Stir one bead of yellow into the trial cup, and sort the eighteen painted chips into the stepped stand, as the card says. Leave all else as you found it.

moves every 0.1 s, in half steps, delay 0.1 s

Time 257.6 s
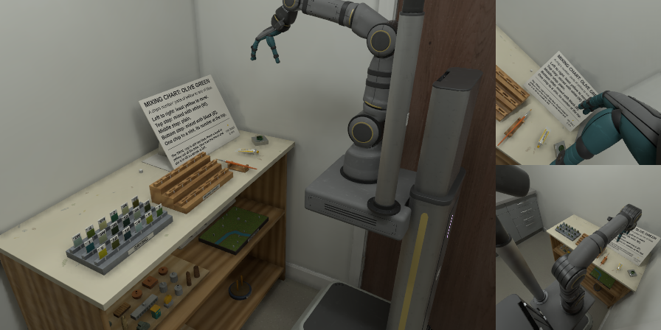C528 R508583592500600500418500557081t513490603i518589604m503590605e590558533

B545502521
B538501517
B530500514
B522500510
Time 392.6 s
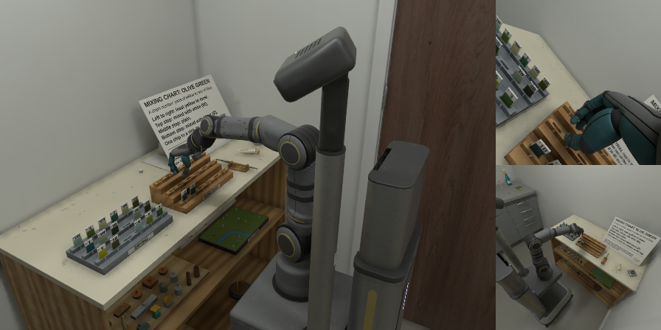C528 R440654522488599508410486542015t512525604i518553605m503554606e529604460

R406516403498508501500
R405518401498506501500
R405518401498506501500
R407518401496506501500
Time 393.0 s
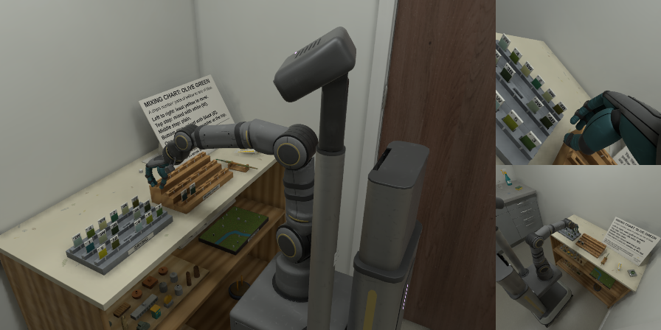C528 R425657506489599508412487546015t512525604i518553605m503554606e524605463

R408518405496508501500
R411518408496508501500e434518539
R421518420498506501500
R433518432498506501500
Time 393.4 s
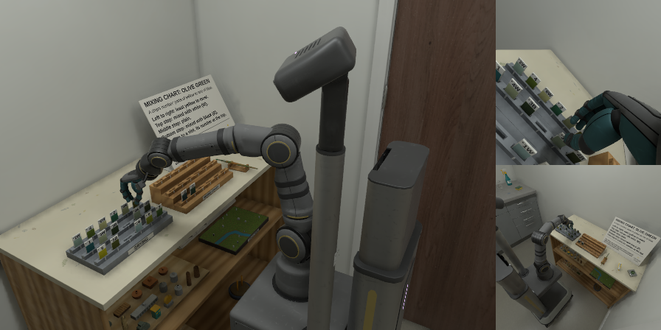C528 R410660491490599506414488549015t512525604i518553605m503554606e515607469

R451522448
R463526461
R478522477
hold
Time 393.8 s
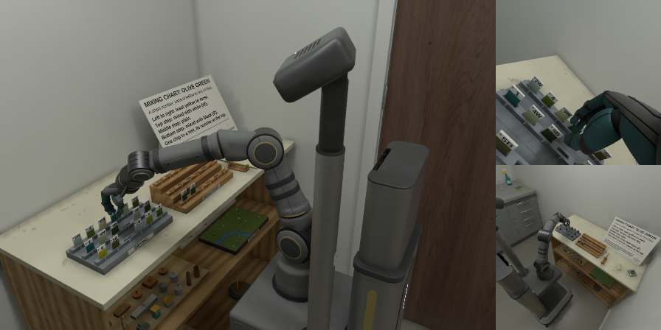C528 R402664482490599506415489551015t512525604i518553605m503554606e508610471

hold
hold
hold
hold
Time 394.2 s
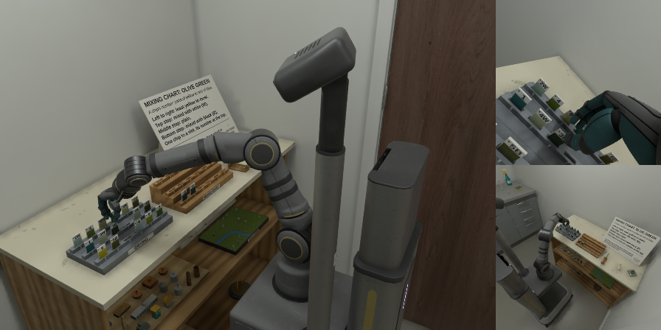C528 R401665481490599506415488551015t512525604i518553605m503554606e507610471

hold
hold
hold
hold
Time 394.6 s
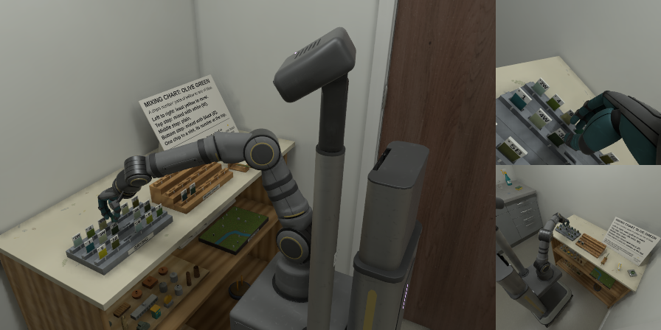C528 R401665481490599506415488551015t512525604i518553605m503554606e507610471

R501518502
R501536502
R501550502
R500550500
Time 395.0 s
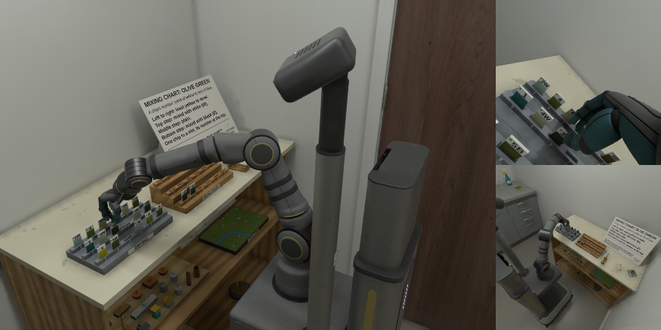C528 R401668481490599506415488551015t512525604i518553605m503554606e506610471

R501534502
R501518502
hold
Rt500501501i500499501m500496500
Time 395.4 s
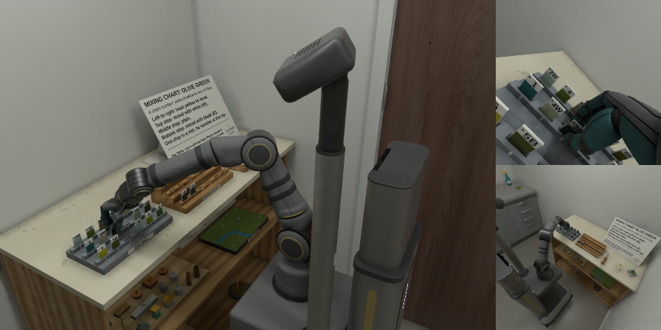C528 R401674481490599506415488551015t512525604i518553605m503554606e506611471

Rt500503501i500497501m500494500
Rt500504500i500496500
Rt500506500i500493500m500494500
Rt500506500i500493500m500494500
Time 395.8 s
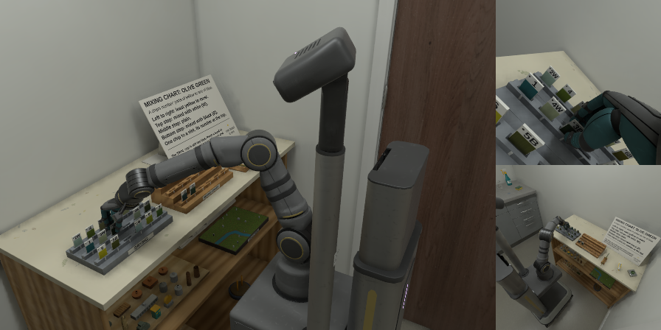C528 R401674481490599506415488551009t513528605i518550606m503548606e506611471

Ri500494500m500494500
Rt500505500i500495499m500496499
Rt501507498i500494498m500497498
Rt502520491i499487494m501493496
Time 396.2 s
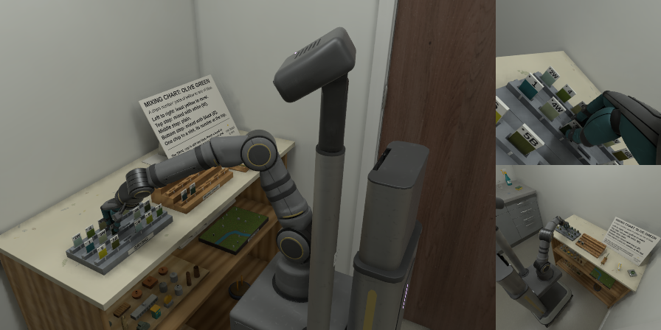C528 R401674481490599506415488551000t513532605i518544606m503544606e506611471

Rt504531482i498480489m501489493
Rt505534479i497478487m501487492
Rt505533480
Ri497478488
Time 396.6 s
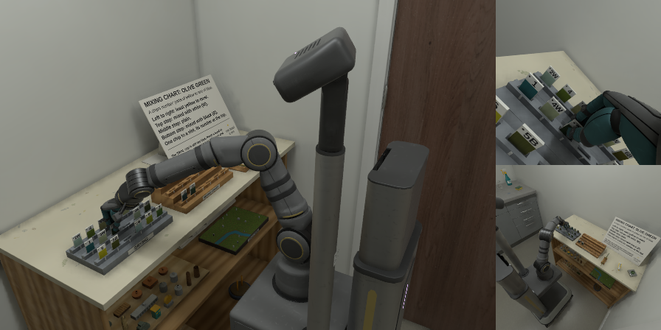C528 R401674481490599506415488551000t512534604i518543605m503543605e506611471

R500490500
R500470500i498477487
R503442503
R506414506
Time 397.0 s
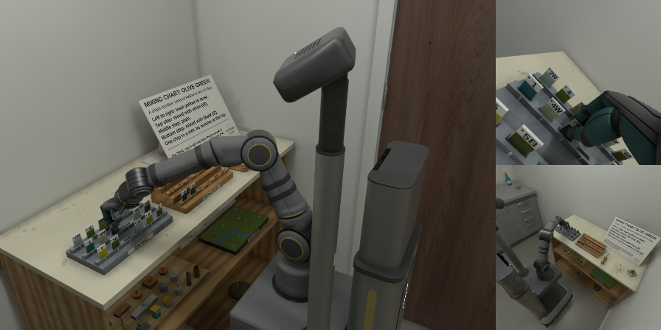C528 R401671481490599506415488551000t512534604i518543605m503543605e506610471

R520400523
R539400545
R560416567
R577442587
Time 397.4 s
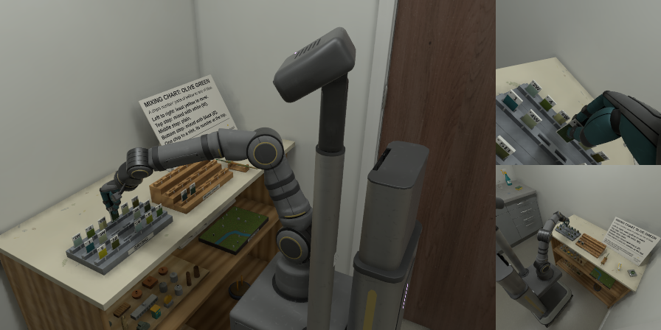C528 R405656485490599506415488551000t512535604i517543605m503543605e513608469

R587468599
R593482606
R595488607
R596490609
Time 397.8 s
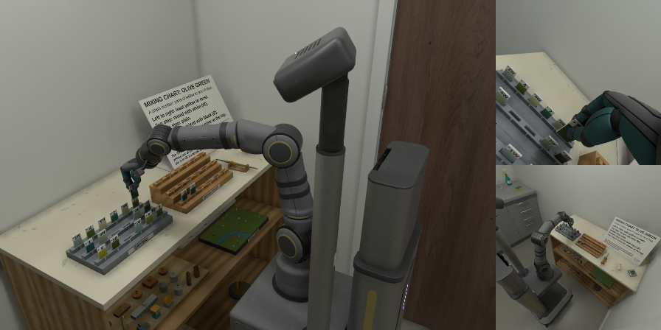C528 R418650501490599506415488551000t512535604i517543605m503543605e523605464

R594492609
R594492609
R594492609
R595492607
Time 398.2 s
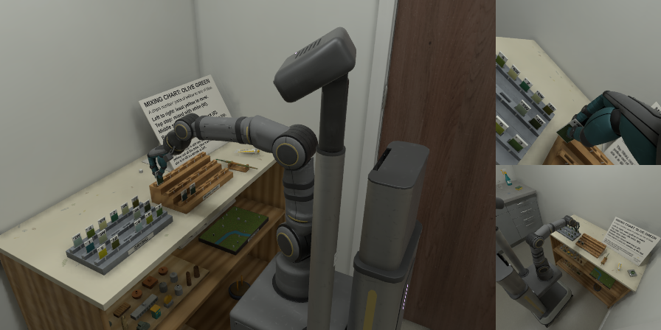C528 R434649518490599506415488551000t512535604i517543605m503543605e528604461

R595498607
R593508606
R584534596
R565570576
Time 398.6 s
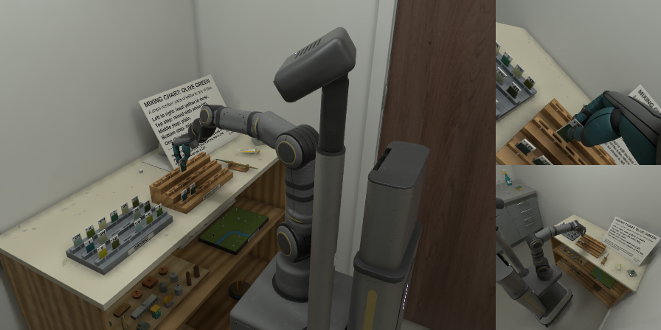C528 R449649535490599506415488551000t512535604i517543605m503543605e529604463

R545590551
R525592528502500499500
R512570513
R504542505
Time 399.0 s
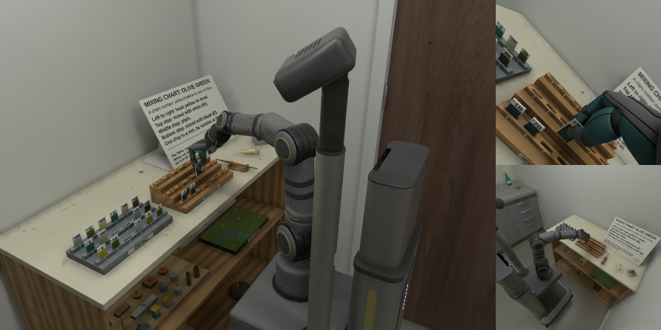C528 R456662543490599506415488551000t512535604i517543605m503543605e528605466

hold
hold
hold
hold
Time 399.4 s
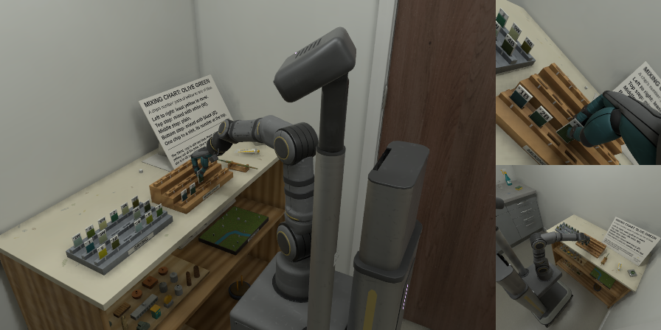C528 R457666543490599507415488551000t512535604i517543605m503543605e527605466

hold
hold
R498500499
hold
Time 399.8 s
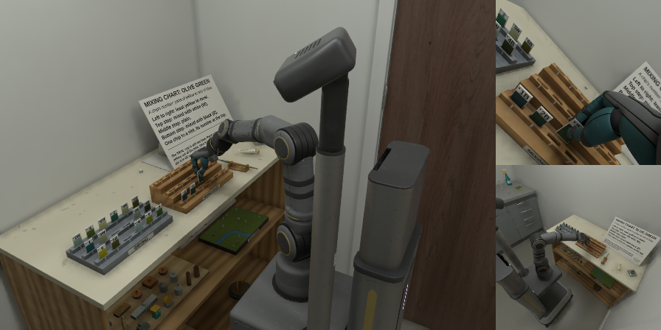C528 R457666543490599506415488551000t512535604i517543605m503543605e527605466

hold
hold
hold
R501508502497498505500
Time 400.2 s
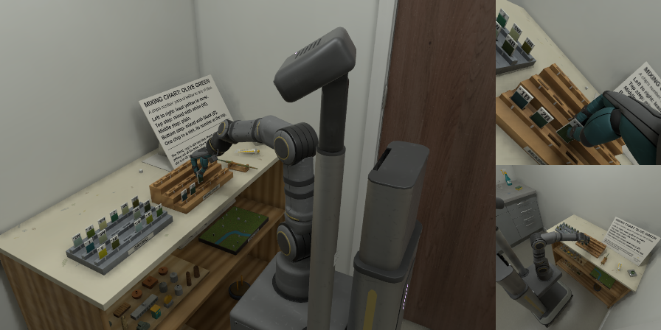C528 R456666543490599506415488551000t512535604i517543605m503543605e527605466

R501516502499496509500
R501520502
R501520502499498504500
R501516502
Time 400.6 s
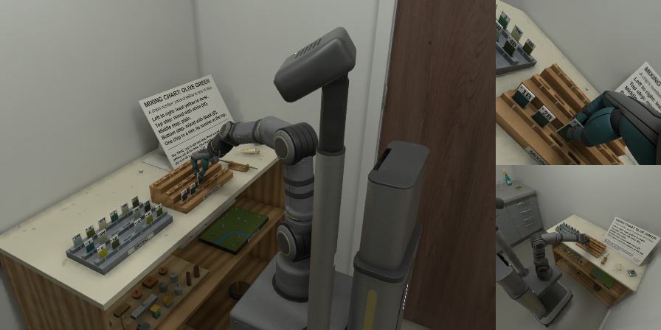C528 R456668543486599506414485550000t512535604i517543605m503543605e527605467

R500516500
R500518500
R500518500
R498514501
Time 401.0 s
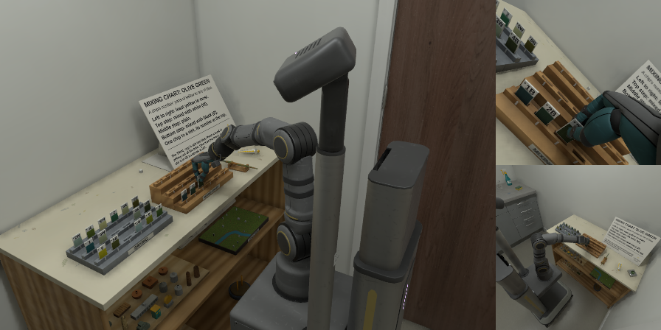C528 R456671543486599505414485550000t512535604i517543605m503543605e527605468

hold
hold
hold
R501504502
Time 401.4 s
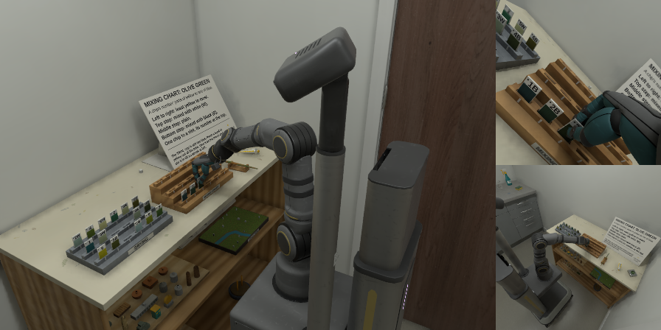C528 R456672543486599505414485550000t512535604i517543605m503543605e527605468

R501508502t503525487i498482491m501490495
R501510502t501509497i500494498m501496499
Rt500499500i500501500m500501500
Rt500499500
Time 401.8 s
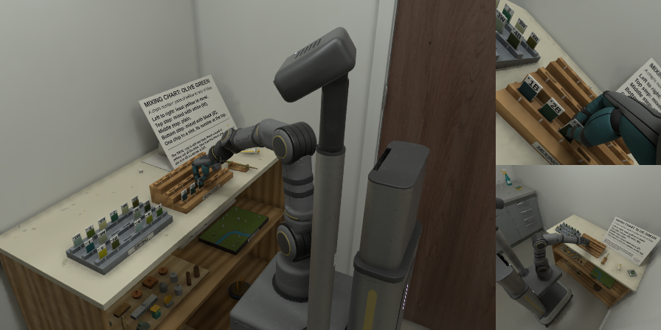C528 R456673543486599505414485550000t512534604i518544606m502544606e527605468

Rt500499499i500502499m500502499
Rt500499499i500502499m500502499
Rt500495500i500507500m500507500
Rt501491500i499509500m501508500
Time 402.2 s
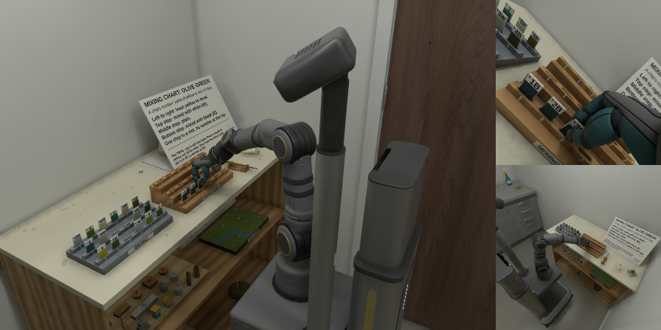C528 R456674543486599505414485550002t512531604i518546605m503546605e526605468

Rt501494500i500507500
Rt500497500
Ri500501500
hold
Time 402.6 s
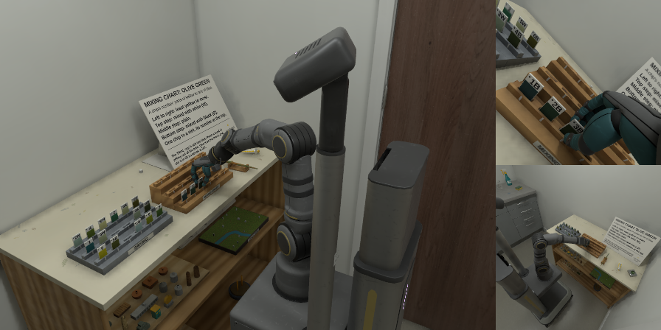C528 R456674543486599505414485550016t513525604i518554605m503553605e526605468

hold
hold
hold
R500480500
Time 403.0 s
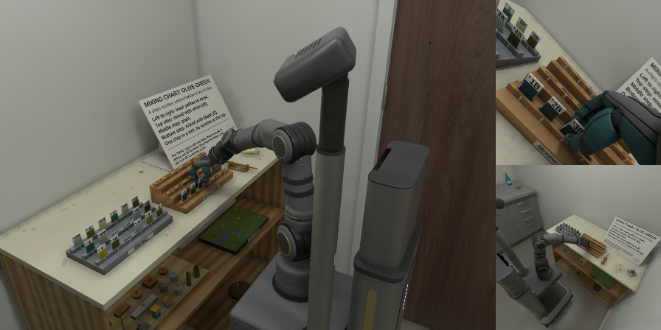C528 R456674543486599505414485550017t512525604i518554605m504554605e526605468

R500460500
R498432499
R492416494
R472410477
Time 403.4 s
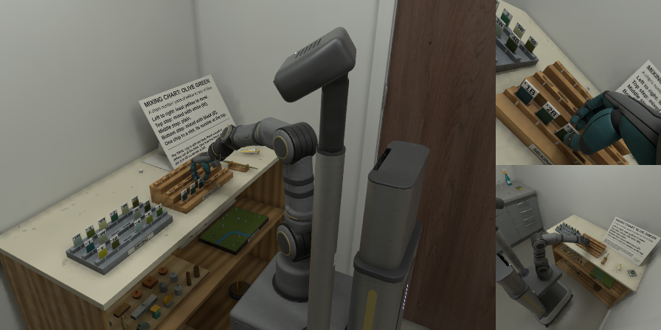C528 R456667543486599505414485549017t512525604i518554605m504554605e528605466

R449416457
R426446437499500498500
R412478422499502496500
R403506415
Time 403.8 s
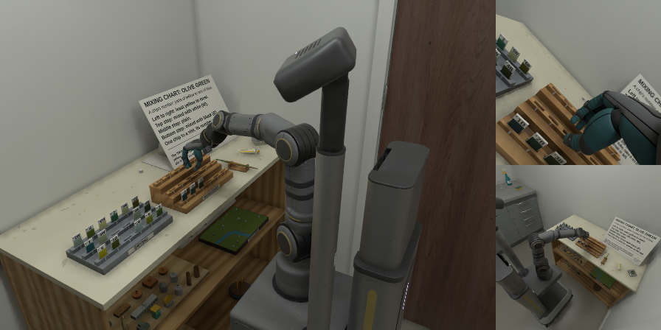C528 R448655536487599505414486550017t512525604i518554605m504554605e528604463

R398520414501502498500
R398526412501500498500
R400526413501500498500
R412526422499500498500
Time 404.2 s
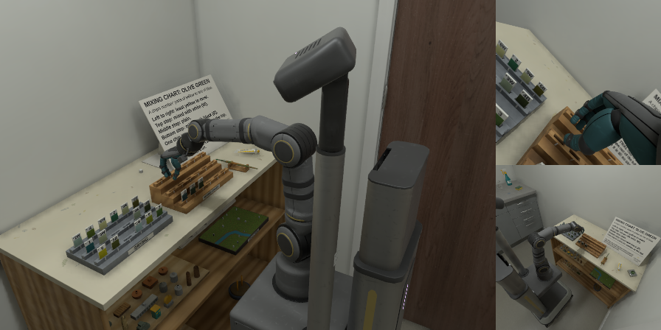C528 R432658522489599506414488550017t512525604i518554605m504554605e524605465

R423526434499502498500
R443528450
R457530463
R475522478
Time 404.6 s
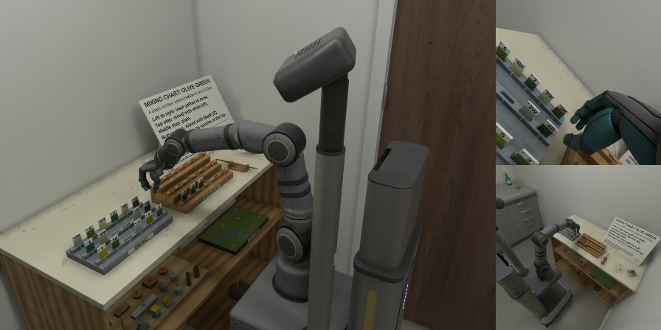C528 R420662512490599506415489551017t512525604i518554605m504554605e519606468

hold
hold
hold
hold
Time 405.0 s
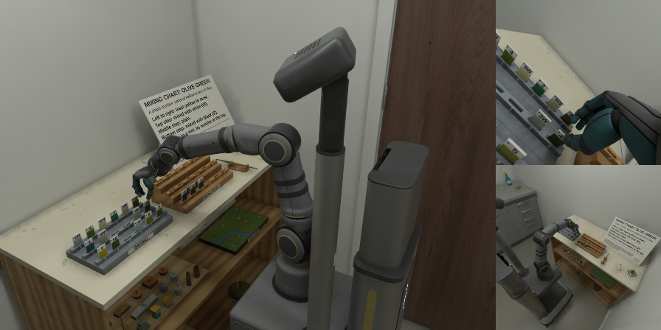C528 R418665510490599506415489551017t512525604i518554605m504554605e518606469

hold
hold
R503500503
hold
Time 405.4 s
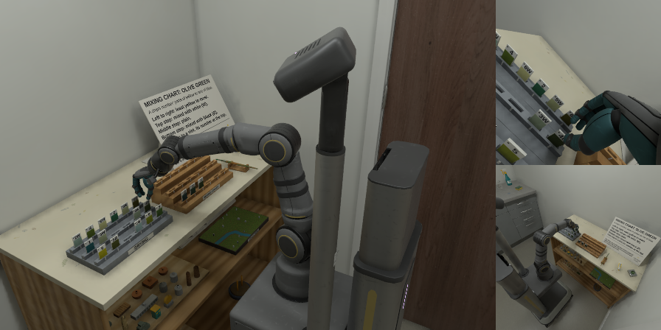C528 R418665510490599506415489551017t512525604i518554605m504554605e518606469

hold
hold
hold
R500520500
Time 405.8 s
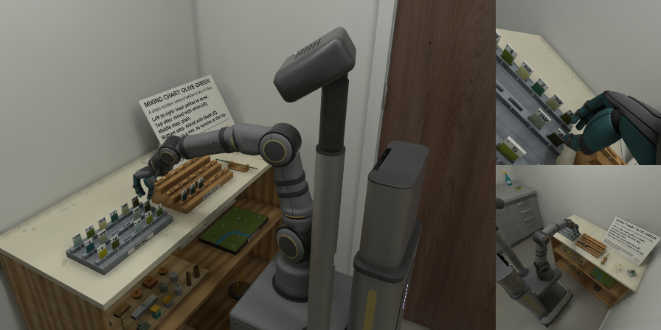C528 R418665510490599506415489551017t512525604i518554605m504554605e518606469

R500538500
R500552500
R501550502
R500536500
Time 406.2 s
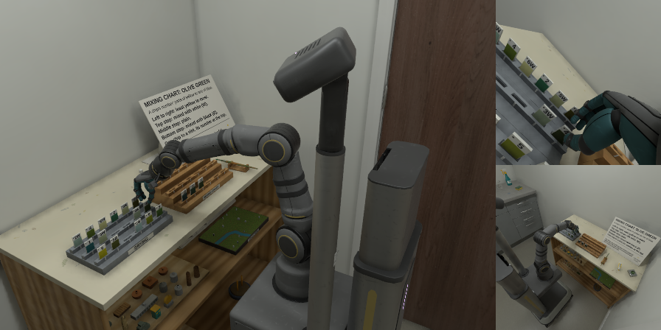C528 R418670510490599506415489551017t512525604i518554605m504554605e517607470

hold
hold
Rt500502500i500498500m500497500
Rt500504500i500496500m500495500
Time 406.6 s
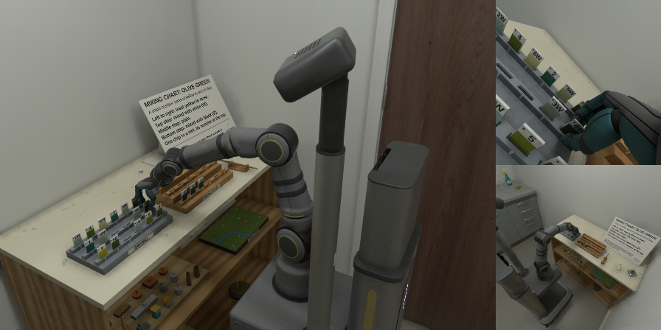C528 R418674510490599506415489551017t512525604i518554605m504554605e517607470

Ri500496500m500495500
Rt500504500i500496500m500495500
Rt500503500i500496500m500495500
Rt500503500i500495500m500495500
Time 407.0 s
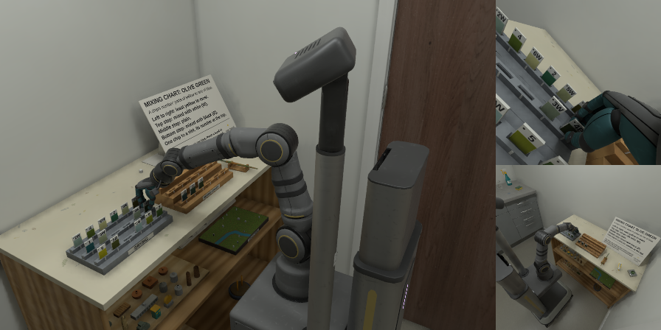C528 R418674510490599506415489551007t512529604i518549605m504548605e517607470

Rt500503500i500495500m500495500
Rt500503500i500495500
Rt500501500m500499499
Rt501512495i499493496m500495497
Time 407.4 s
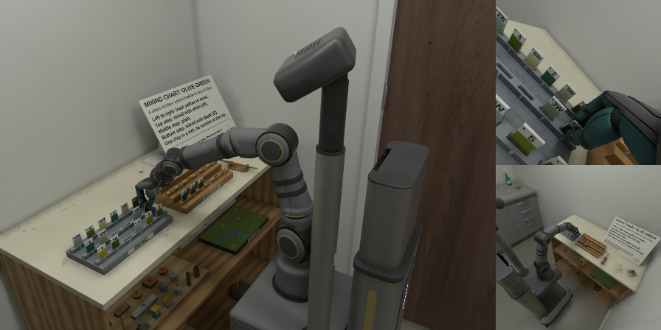C528 R418674510490599506415489551000t512531604i518544606m503544606e517607470

Rt503524489i499485492m501491495
Rt505532481i498480488m501488493
Rt505530482
Rm500488493
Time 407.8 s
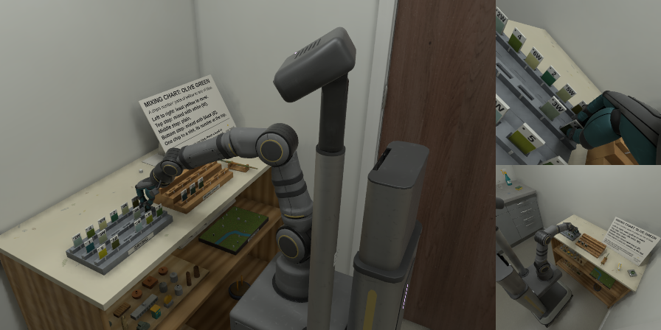C528 R418674510490599506415489551000t513534603i517543604m504543605e517607470

Rt504529483
hold
hold
R501478502
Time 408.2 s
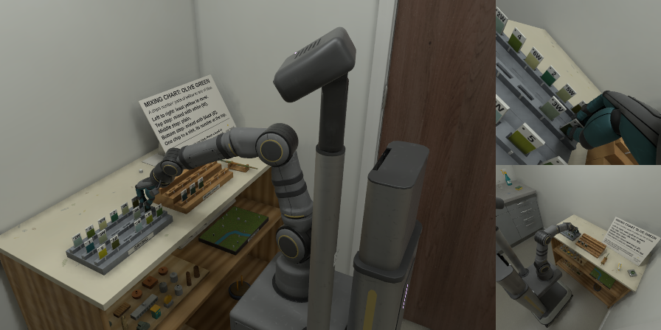C528 R418674510490599506415489551000t513534603i518543605m504543605e517607470

R501456502
R504424505
R512404511
R531396532
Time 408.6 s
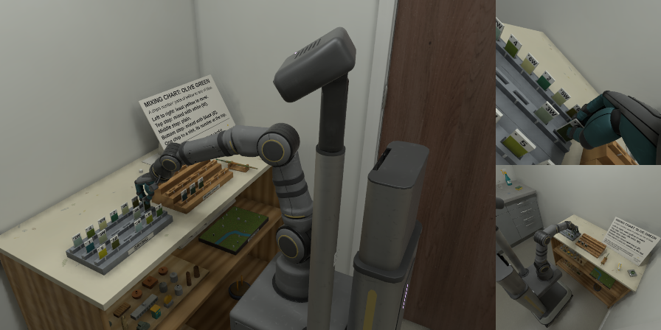C528 R418667510490599506415489551000t513534603i518543605m504543605e519606468

R554404555
R575428575
R590454590
R599474597
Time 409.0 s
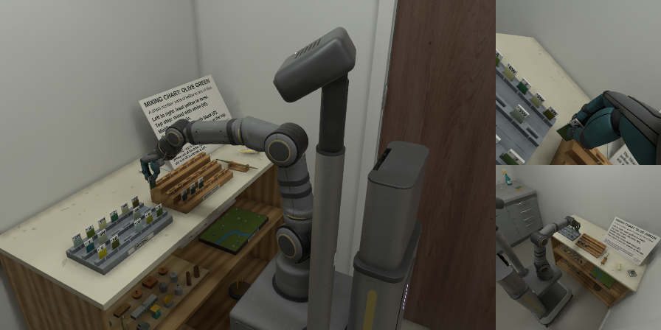C528 R427652518490599506415488551000t513534603i518543605m504543605e524605465

R602484603
R602486603
R602490603
R602498603502500501500
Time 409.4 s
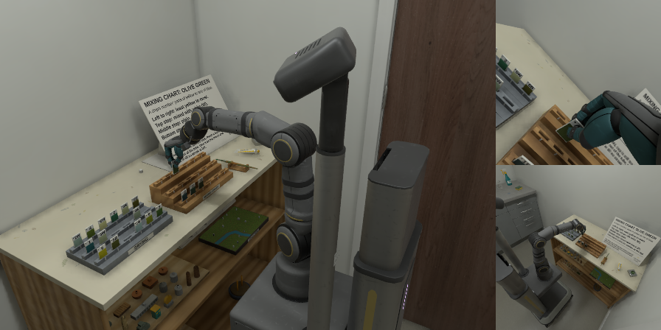C528 R443649534490599505415489551000t513534603i518543605m504543605e527605465

R599514597
R584550583
R564582564
R539594538
